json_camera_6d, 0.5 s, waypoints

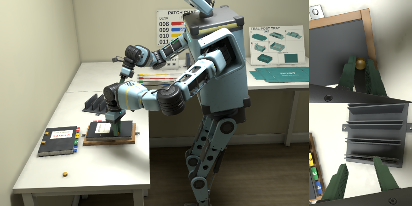R -195 -86 1827, -38 90 23, 3 -24 97, 45. L -177 138 1550, 3 90 43, -38 41 -83, 17. Base. Camera 1692, -2 -90 -43
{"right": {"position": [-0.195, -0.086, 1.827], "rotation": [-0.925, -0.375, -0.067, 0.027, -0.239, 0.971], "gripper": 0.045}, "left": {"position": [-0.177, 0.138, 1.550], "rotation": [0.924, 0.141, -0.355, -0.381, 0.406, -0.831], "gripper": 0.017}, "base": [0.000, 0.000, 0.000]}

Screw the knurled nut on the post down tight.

{"right": {"position": [-0.195, -0.086, 1.828], "rotation": [-0.925, -0.375, -0.066, 0.027, -0.238, 0.971], "gripper": 0.045}, "left": {"position": [-0.177, 0.137, 1.550], "rotation": [0.835, -0.257, 0.486, 0.549, 0.348, -0.760], "gripper": 0.032}, "base": [0.000, 0.000, 0.000]}
